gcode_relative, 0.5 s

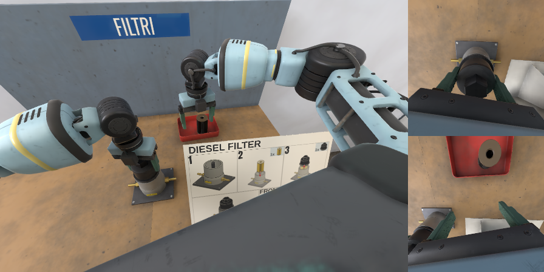R 531 -163 180, 0 1 -100, 2 -100 -1, 100. L 433 59 137, 1 0 -100, -39 -92 0, 72. Base. Head -21 47. Camera 121 -29 556, 64 -25 -73, -36 -93 0

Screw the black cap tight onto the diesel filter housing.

T2 G91 G1 X0.1 Y0.0 Z-0.4 A-0.3 B0.0 C-57.5 S61.5
